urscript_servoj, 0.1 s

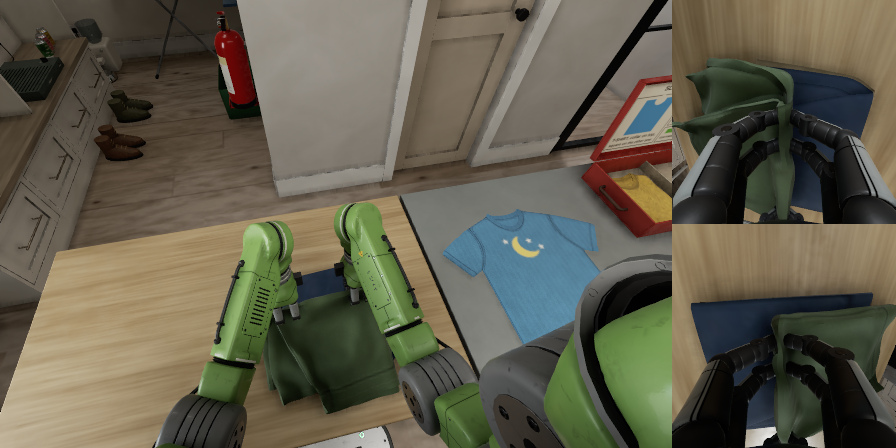R joints -7 -19 50 72 122 146 -52, 411 -153 905, -15 0 -99, -99 -2 15, 2, tips 18 -11 144, 18 7 143, -18 7 143, -18 -9 144. L joints -25 -9 43 70 126 145 -30, 409 24 906, -15 0 -99, 99 1 -15, 2, tips 18 10 144, 18 -8 143, -18 -7 143, -18 9 144. Torso joints 817. Base. Camera 103 -19 1654, 57 -15 -81, -25 -97 0
servoj([-0.1258, -0.3248, 0.8684, 1.2631, 2.1338, 2.5498, -0.9083]) # right
rq_move(252) # right
set_thumb([0.018, -0.011, 0.144]) # right
set_index([0.018, 0.007, 0.143]) # right
set_middle([-0.018, 0.007, 0.143]) # right
set_ring([-0.018, -0.009, 0.144]) # right
servoj([-0.4443, -0.1512, 0.7444, 1.2178, 2.2026, 2.5280, -0.5268]) # left
rq_move(251) # left
set_thumb([0.018, 0.010, 0.144]) # left
set_index([0.018, -0.008, 0.143]) # left
set_middle([-0.018, -0.007, 0.143]) # left
set_ring([-0.018, 0.009, 0.144]) # left
set_torso([0.817])
set_base([0.000, 0.000, 0.0000])

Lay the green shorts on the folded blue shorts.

servoj([-0.1120, -0.2080, 0.8605, 1.1047, 2.1049, 2.5955, -0.9565]) # right
rq_move(255) # right
set_thumb([0.019, 0.018, 0.126]) # right
set_index([0.018, -0.031, 0.115]) # right
set_middle([-0.018, -0.031, 0.115]) # right
set_ring([-0.018, 0.032, 0.113]) # right
servoj([-0.4126, -0.0363, 0.7121, 1.0834, 2.2104, 2.5505, -0.5728]) # left
rq_move(255) # left
set_thumb([0.018, -0.018, 0.126]) # left
set_index([0.018, 0.030, 0.115]) # left
set_middle([-0.018, 0.032, 0.114]) # left
set_ring([-0.018, -0.030, 0.115]) # left
